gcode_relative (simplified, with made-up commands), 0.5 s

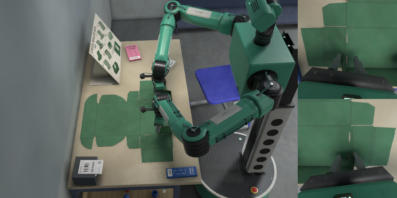R 545 -110 65, 10 0 -99, 19 -98 2, 42. L 545 132 63, 10 1 -100, -16 -99 -2, 43. Base. Camera 593 1193 1441, 0 -68 -74, -100 3 -3

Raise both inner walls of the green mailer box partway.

T1 G91 G1 X38.1 Y-88.4 Z-2.9 A0.6 B5.0 C-8.0 S109.9
T2 G91 G1 X35.4 Y87.9 Z-2.3 A-0.6 B5.3 C8.1 S110.0
